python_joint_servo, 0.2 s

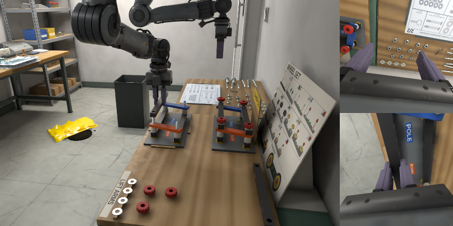R joints -8 25 -80 104 22 -77 149, 72 -29 906, 1 -1 -100, 100 1 1, 19. L joints -24 0 2 125 2 -101 -5, 292 262 1049, 0 0 -100, 0 100 0, 94. Torso joints 697. Base. Camera 298 -998 1267, -17 91 -38, 98 19 -1
right.servo_j([-0.147, 0.438, -1.403, 1.811, 0.377, -1.345, 2.608])
right.gripper.move(0.019)
left.servo_j([-0.415, -0.008, 0.039, 2.185, 0.043, -1.771, -0.081])
left.gripper.move(0.094)
torso.move(0.697)
base.move(0.000, 0.000, 0.000)

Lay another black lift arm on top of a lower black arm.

right.servo_j([-0.158, 0.431, -1.388, 1.788, 0.370, -1.327, 2.603])
right.gripper.move(0.010)
